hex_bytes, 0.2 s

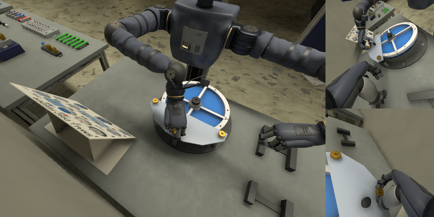R 67 511 279, 0 100 0, 5 0 -100, 16, tips 9 32 123, 23 59 124, 7 67 125, -10 43 56, -22 42 51. L 382 469 211, 0 100 0, 96 0 -26, 36, tips 15 -21 124, 24 -72 126, 6 -72 126, -10 -40 66, -21 -39 59. Base. Camera 641, 1 80 60, 100 -1 0

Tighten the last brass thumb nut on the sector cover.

8037F98007FD80C812FCA80F8047FE80980880D7FC7F47FF8008008008008008008008008008008008009EF800800800800800800800800800800800800800800800800800800
